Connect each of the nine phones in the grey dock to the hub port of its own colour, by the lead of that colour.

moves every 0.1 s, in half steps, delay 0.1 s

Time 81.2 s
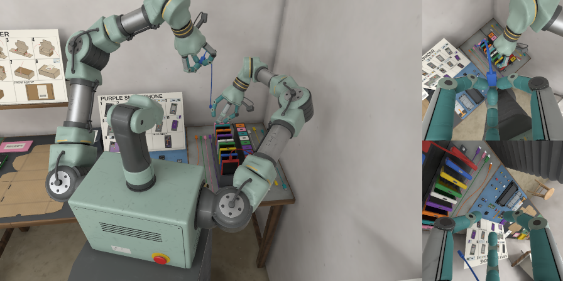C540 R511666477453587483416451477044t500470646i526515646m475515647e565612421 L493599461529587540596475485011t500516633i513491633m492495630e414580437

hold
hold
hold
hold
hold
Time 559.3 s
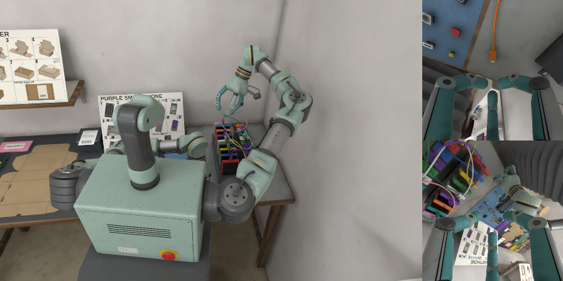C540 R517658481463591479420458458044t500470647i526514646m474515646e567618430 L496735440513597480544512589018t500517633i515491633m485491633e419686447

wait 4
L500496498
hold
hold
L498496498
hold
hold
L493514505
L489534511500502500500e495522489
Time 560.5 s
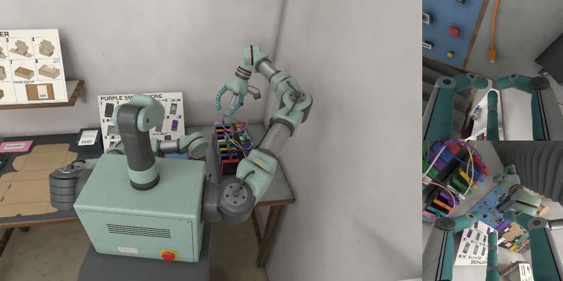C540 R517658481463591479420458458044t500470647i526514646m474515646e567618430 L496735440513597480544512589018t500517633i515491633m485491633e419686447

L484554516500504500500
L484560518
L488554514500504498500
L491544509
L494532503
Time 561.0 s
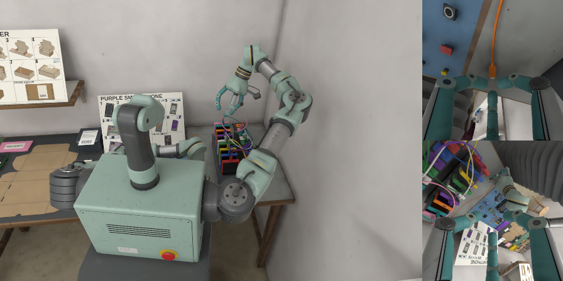C540 R517658481463591479420458458044t500470647i526514646m474515646e567618430 L494745443513597479546512588018t500517633i515491633m485491633e417691444

L498526498
L498516498
hold
Li501500500
hold
hold
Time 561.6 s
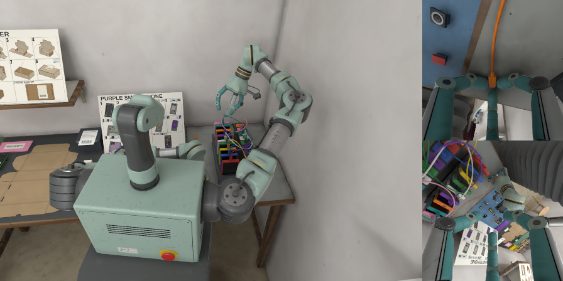C540 R517658481463591479420458458044t500470647i526514646m474515646e567618430 L494749444513597480547512588018t500516632i514491632m485491633e417693443

L498498498t500501501
L498496498t500497501i498502501m504502500
Lt500496501i497503501m504503500
L498496496m505503500
Lt500500499i500501499m501501499
Lt500498498i497502497m502501498
Lt500497497i496503496m503502497
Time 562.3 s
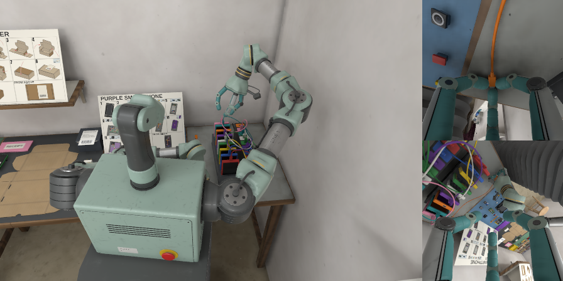C540 R517658481463591479420458458044t500470647i526514646m474515646e567618430 L494749444513597480547512588011t500514633i513492633m490494633e417693443

Lt500496498i495503497
Lt500497499i497503498m502501499
Lt500498499i498503499m499500500
Lm499499501
hold
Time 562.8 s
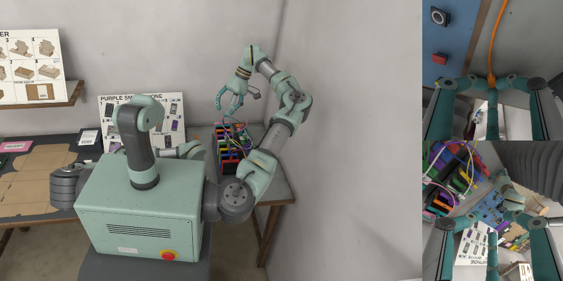C540 R517658481463591479420458458044t500470647i526514646m474515646e567618430 L494749444513597479547512588009t500514632i512491632m492496630e417693443

Li498504498
hold
L498496498
L498494498t500497498i497504497m501501499
L498488498
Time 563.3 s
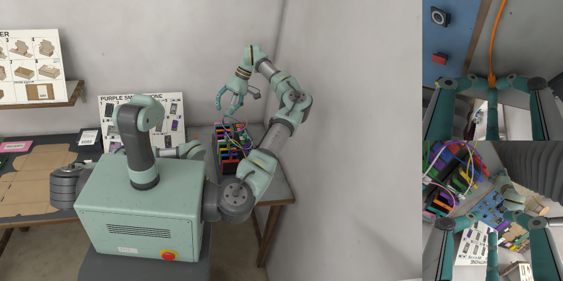C540 R517658481463591479420458458044t500470647i526514646m474515646e567618430 L494749444513597479547512588010t500514633i512492633m491495631e417693443

L498472500
L496454502
L495426507502504500500
L495400511502510500500
L496372517502518500500
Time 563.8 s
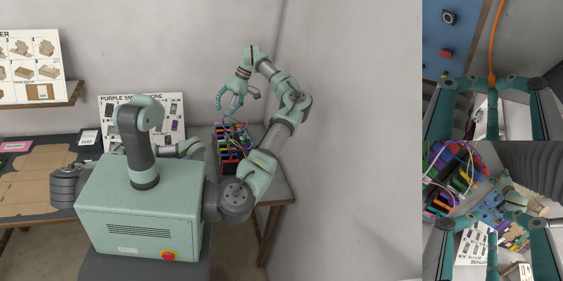C540 R517658481463591479420458458044t500470647i526514646m474515646e567618430 L493744444513597480547512587009t500514632i512492632m492496630e416690445

L495352521500528502500e516394546
L495338525502536502500e522378546
L495330527502540502500
L497326527502542502500
L498324529502542502500
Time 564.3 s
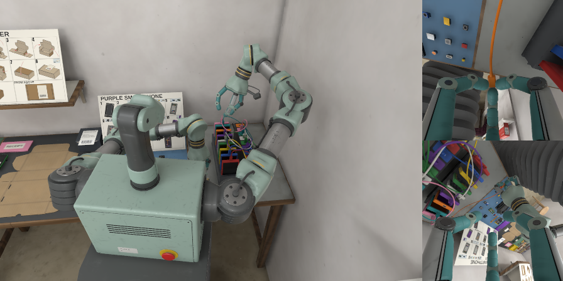C540 R517658481463591479420458458044t500470647i526514646m474515646e567618430 L493717449509597479562511578009t500514632i512492632m492496630e418670454

L495324527502542502500
L496324529502542500500
L493326527506540499500e522348495
L491326525510536501500e520352485
L487326524518532500500i497505497
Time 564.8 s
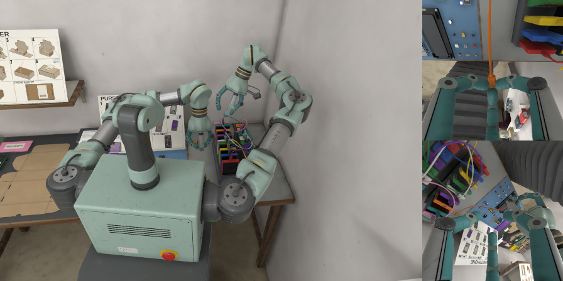C540 R517658481463591479420458458044t500470647i526514646m474515646e567618430 L492683455502598479581510558009t500514632i512492632m492496630e423640457

L485326522524530499500
L480324521528528498500
R494500497 L478324519532528496500
R483506496498502502500 L478324515537530493500
R469514498499504504500 L477324511545534488500
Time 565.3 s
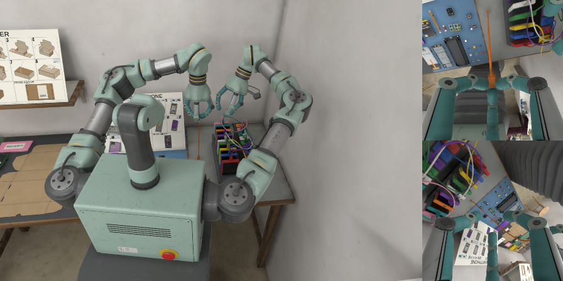C540 R517658481463591479420458458044t500470647i526514646m474515646e567618430 L490650460500600494591502541009t500514633i512492632m492496630e423611451

R450526500497508506500 L477326507553538485500e461394444
R434534502495512507500 L474326503556540481500
R424538504493514509500 L474330501558542481500i498505497
R426538501495512509500 L474340501556540481500
R440530502495510507500 L480370501546532484500
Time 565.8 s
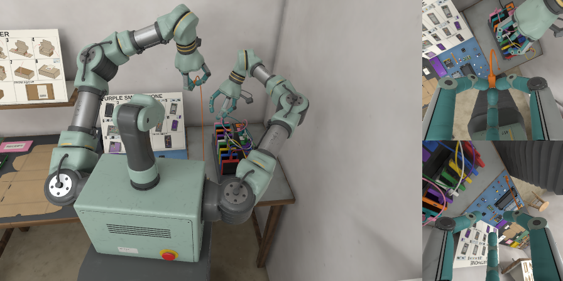C540 R509663481459589478419454463044t500470647i526514646m474515646e565623433 L486617463512596525597484515009t500514633i512492632m492496630e415589440

R460520499 L486404500533524488500
R478510499498504502500 L492442499519514494500
hold
hold
hold
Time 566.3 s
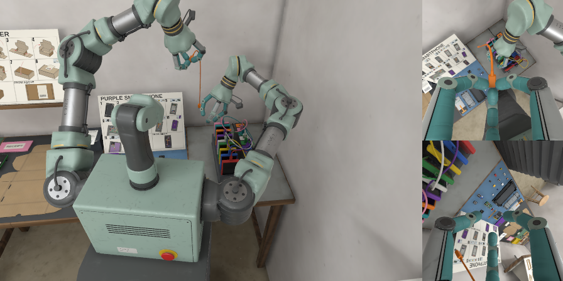C540 R500668482455587478419450468044t500470647i526514646m474515646e563628435 L484599464524587543597475495009t500514633i513492632m492496630e409582434

hold
hold
hold
hold
L496498497
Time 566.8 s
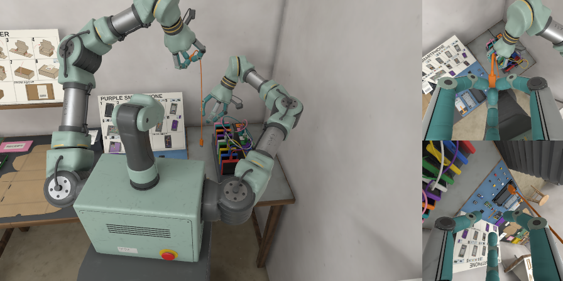C540 R500668482455587478419450468044t500470647i526514646m474515646e563628435 L484598464525587543597475495009t500514633i513492632m492496630e409581434

hold
hold
hold
hold
hold
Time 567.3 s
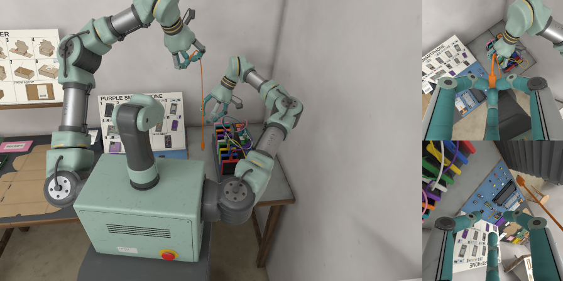C540 R501668482455587478419450468044t500470647i526514646m474515646e563628435 L484598464525587543597475495009t500514633i513492632m492496630e408581434

L498498496
hold
hold
hold
hold
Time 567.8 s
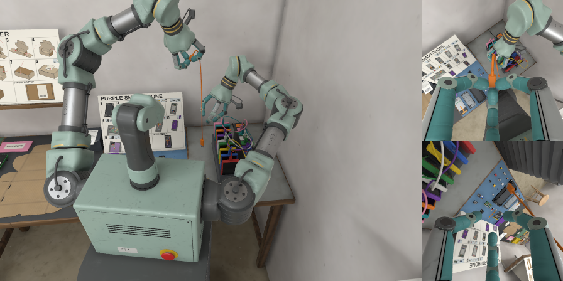C540 R501668482455587478419450468044t500470647i526514646m474515646e563628435 L484598464524587543597475495009t500514633i513492632m492496630e408581434

hold
hold
hold
hold
hold
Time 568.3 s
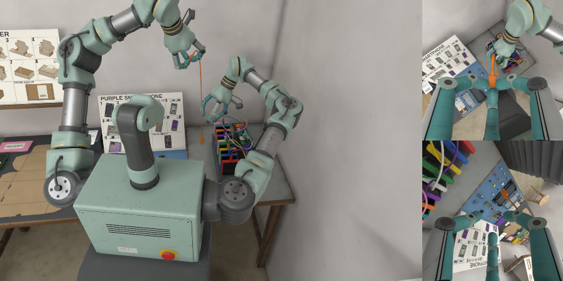C540 R501668482455587478419450468044t500470647i526514646m474515646e563628435 L484598464524587543597475495009t500514633i513492632m492496630e408581434

hold
hold
hold
hold
hold
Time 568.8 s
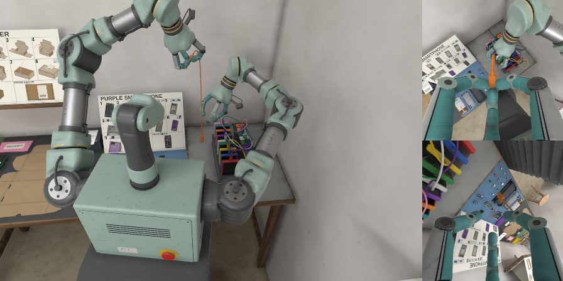C540 R501668482455587478419450468044t500470647i526514646m474515646e563628435 L484598464524587543597475495009t500514633i513492632m492496630e408581434

hold
hold
hold
hold
hold
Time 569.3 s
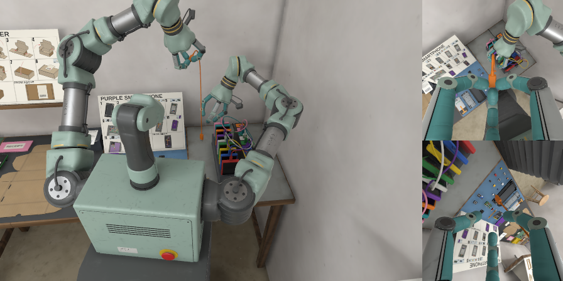C540 R501668482455587478419450468044t500470647i526514646m474515646e563628435 L484598464524587543597475495009t500514633i513492632m492496630e408581434

hold
hold
hold
hold
hold
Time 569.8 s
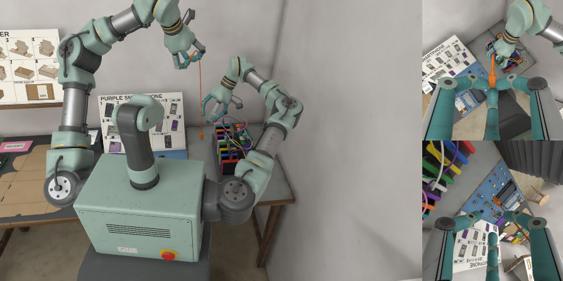C540 R501668482455587478419450468044t500470647i526514646m474515646e563628435 L484598464524587543597475495009t500514633i513492632m492496630e408581434

hold
hold
hold
hold
hold
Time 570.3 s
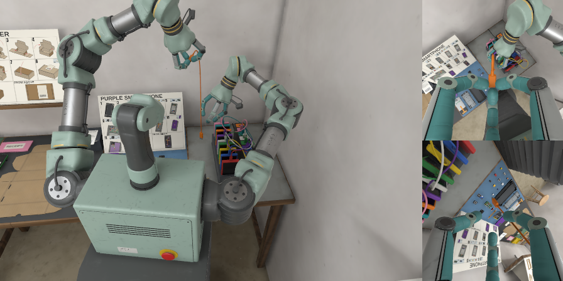C540 R501668482455587478419450468044t500470647i526514646m474515646e563628435 L484598464524587543597475495009t500514633i513492632m492496630e408581434

hold
hold
hold
hold
hold
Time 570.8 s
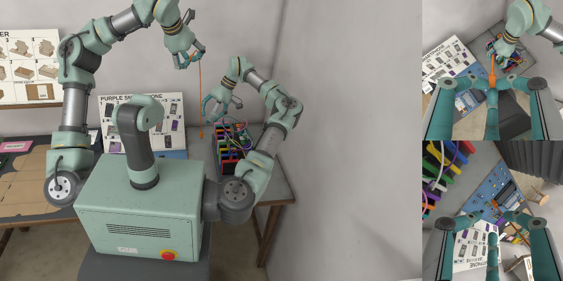C540 R501668482455587478419450468044t500470647i526514646m474515646e563628435 L484598464524587543597475495009t500514633i513492632m492496630e408581434

hold
hold
hold
hold
R494498497500492500500t500501500
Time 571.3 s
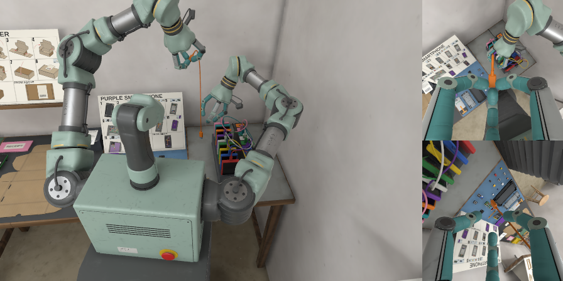C540 R501668482455587478419450468044t500470647i526514646m474515646e563628435 L484598464524587543597475495009t500514633i513492632m492496630e408581434

R491500495500482500500t500504499i495498499m505498499
R483502496500462500500t500503500i498499500m503499500
R479506495500446500500t500503499i496498499m504498499
R473506495500432500500t500500501i500500501m500500501
R471506494500430500500
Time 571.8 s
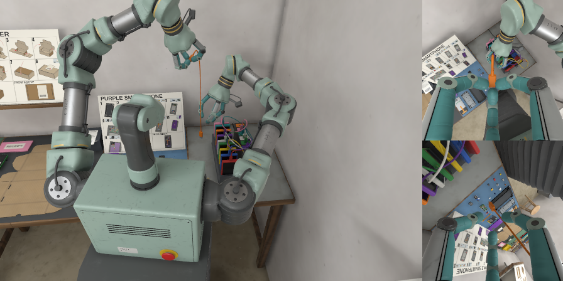C540 R499669482460587470427450453037t500474646i522513646m477513646e558627438 L484598464524587543597475495009t500514633i513492632m492496630e408581434

R475504495502438500500
R481504494502454500500
R489500495502472500500
hold
R497498494 L500498496
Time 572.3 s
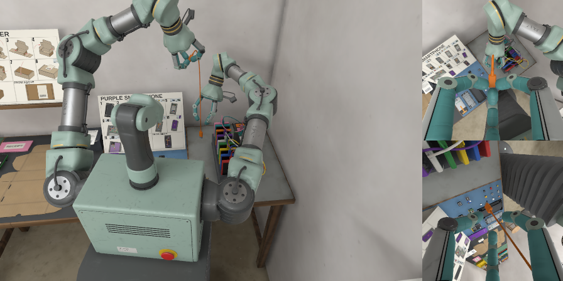C540 R495670481473587459447451431039t500473647i523513647m477514647e545623442 L483598464525587543597475495009t500514633i513492632m492496630e408581434

hold
hold
hold
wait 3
R501500494
hold
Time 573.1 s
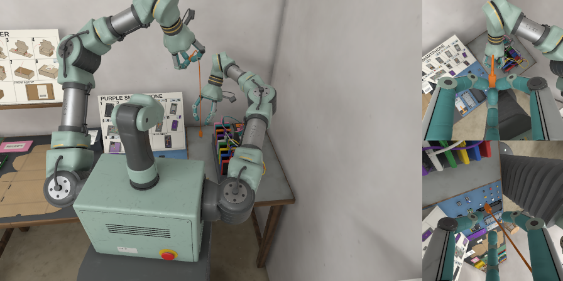C540 R495670481473587458448451430039t500473647i523514647m477514647e544622442 L484599464525587543597475495009t500514633i513492632m492496630e408581434

hold
hold
R498498496
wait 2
R495508493t500506500i495497500m505497500
R490518487
